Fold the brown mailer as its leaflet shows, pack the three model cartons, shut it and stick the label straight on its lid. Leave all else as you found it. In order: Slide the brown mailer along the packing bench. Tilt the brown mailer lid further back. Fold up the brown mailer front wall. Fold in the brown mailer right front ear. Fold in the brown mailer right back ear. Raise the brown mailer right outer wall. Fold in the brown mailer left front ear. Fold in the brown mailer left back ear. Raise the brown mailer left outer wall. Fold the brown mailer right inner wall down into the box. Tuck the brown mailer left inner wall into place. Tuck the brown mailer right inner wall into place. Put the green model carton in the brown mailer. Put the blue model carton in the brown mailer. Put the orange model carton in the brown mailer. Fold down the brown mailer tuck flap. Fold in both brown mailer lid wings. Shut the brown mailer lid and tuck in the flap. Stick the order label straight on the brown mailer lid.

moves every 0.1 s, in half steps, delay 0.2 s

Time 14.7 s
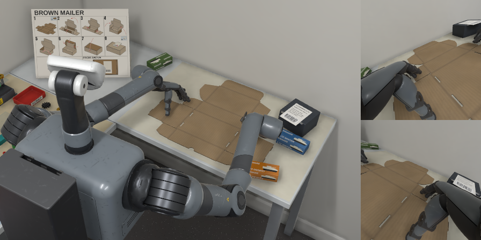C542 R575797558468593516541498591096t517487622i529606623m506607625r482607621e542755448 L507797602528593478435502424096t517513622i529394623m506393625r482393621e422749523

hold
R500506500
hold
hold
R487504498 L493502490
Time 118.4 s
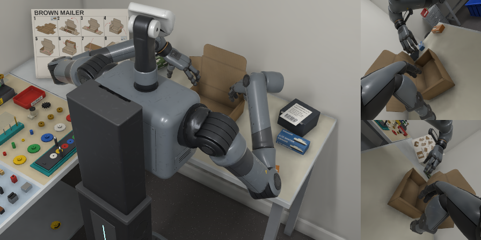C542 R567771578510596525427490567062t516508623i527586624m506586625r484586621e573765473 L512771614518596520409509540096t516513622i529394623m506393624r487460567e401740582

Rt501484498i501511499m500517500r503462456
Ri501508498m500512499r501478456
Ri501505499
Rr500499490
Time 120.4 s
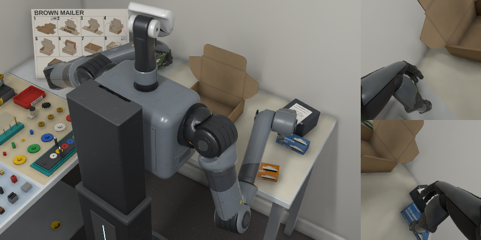C542 R605781551518596521528474592063t517506624i527586625m506586625r487540566e547776449 L487774643486598510427496432061t517492624i527415625m506414624r487460567e399743578

R522514482504524507500e484502501 L495504551494444500500
R506504495e496500498 L497504549494444500500
L497504549494444500500
L497504549496446498500
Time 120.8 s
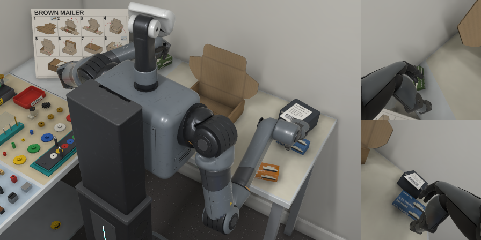C542 R613785545515596523556472578063t517507624i527586624m506586625r487540567e539777451 L486775654484599497461491408062t517493624i527414625m506414624r487460567e410746584

L497506549494446497500
L497508549494444497500
L497510549496444496500
L497514547496444496500
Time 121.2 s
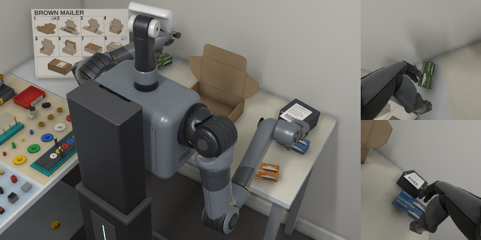C542 R613785545516596523556473578063t517507624i527586624m506586625r487540567e539777451 L485776665490598485507486401062t517493624i527414625m506414624r487460567e426747591

L494516544496444496500
L494524541497446494500
L496538537500448494500
L496542528499456496500
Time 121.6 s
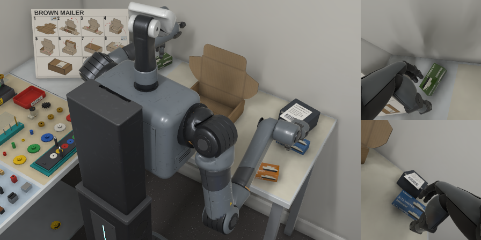C542 R613785545516596523556473578063t517507624i527586624m506586625r487540567e539777451 L485780675501598479546481413062t517493624i527414625m506414624r487460567e439744595

L497528517500474497500
L498512507501490499500
hold
hold
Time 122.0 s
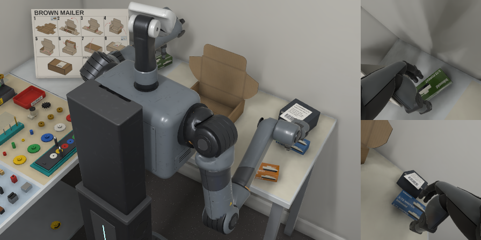C542 R613786545516596523556473578063t517507624i527586624m506586625r487540567e539777451 L484786680509597479566478428062t517493624i527414625m506414624r487460567e446743596

hold
hold
R501516510 L504528510500504500500
R502534517500502500500e504500499 L508554517500506500500
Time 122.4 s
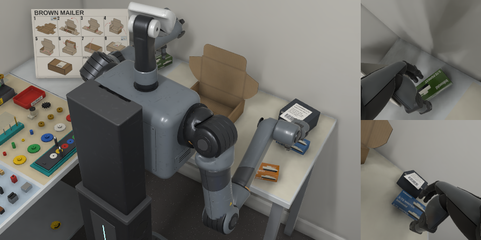C542 R613786545516596523556473578063t517507624i527586624m506586625r487540567e539777451 L484787681510597480567479429062t517493624i527414625m506414624r487460567e446743596

R504536516e506500495 L507558513
R503528509 L504542507500502500500t500497500i500503500m500503500
R500518503 L500522500t500492500i499509500m500508500
R499512499 Lt500488500i499512500m500512500
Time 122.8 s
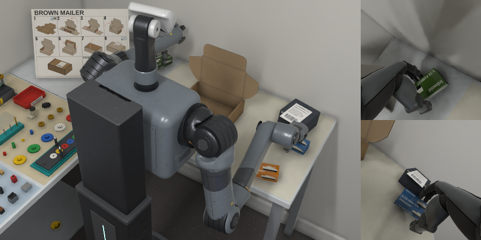C542 R614792547516596522557473578063t517507624i527586624m506586625r487540567e540777451 L485797683509597479565478427062t517493624i527414625m506414624r487460567e450743596

R493506490 Lt500489500i499512500m500512500
R488502484 Lt501500500i500499500m500499500r500500499
R485502481 Lt501495499i500500499m500499499r500500498
R485502481m500499500 Lt501490499i500501500m500501499r500500497
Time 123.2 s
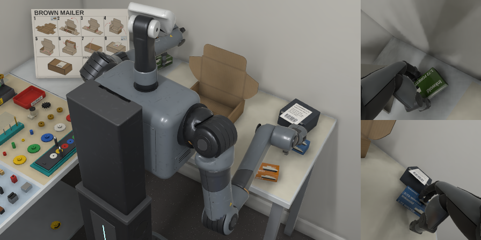C542 R612794546516596523557472578063t517507624i527586624m506587624r487540567e538777449 L485798683509597479565479427048t516488624i526423625m506423625r487460567e451744596

R487500480 Lt500489499i500504500m500504499r500500497
R487500480m500498500 Lt500489499i499507500m500506499r500500497
R487500480m500498500 Lr500500497
R487500483 L500496500m500506499r500500497
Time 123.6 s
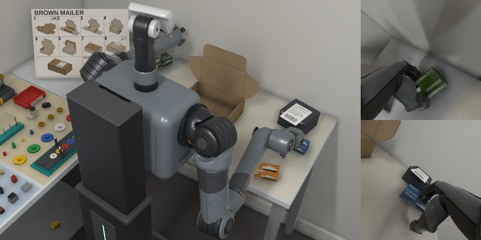C542 R610794542516596523557472578063t517507624i527586624m506587625r487540567e535777446 L485798683509597479565479427047t517485623i526421625m506421624r487460564e451744596

R490494490 L499474499r500500497
R497484500499500499500 L499450496500502500500
R505478517486504488500m500501500e520504522 L499432490500508500500r500499497
R510474534473508476500e545506534 L498428480500518500500
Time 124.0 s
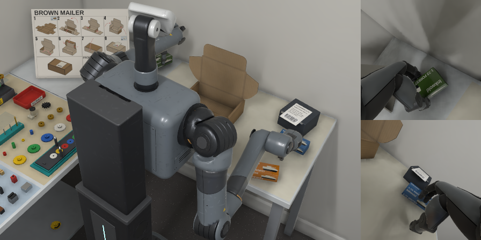C542 R607793539516596522557472578063t517507624i527586624m506586625r487540567e532776443 L485795683509597479565479427047t516485624i526422625m506422624r487460560e450743596

R511474541466510469500e553506549 L500436467500534500500
R510474540469510469500e543506555 L503450456500548500500t501489499r500499499
R506482524481508479500e524502538 L504466445500556500500e431514482
L504478439497558500500e431512479
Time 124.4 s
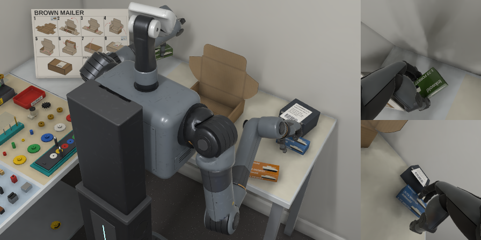C542 R610788545533594502557478579063t517507624i527586624m506586625r487540567e540777449 L485781677505598479550479416047t516485624i526422625m506422624r487459558e442744595

L504484436497558500500
L505488435499556499500
R500500500 L505492435499556499500
L505494438500556500500
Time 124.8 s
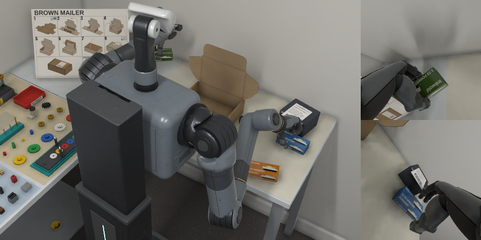C542 R611786547539592496558479579063t517507624i527586624m506586625r487540567e543777454 L485776663495598479506479402047t516485624i526422625m506422624r487458557e424748589

L505494438500556500500
L508496435497556500500
L511496435497556500500
L515494437499556499500
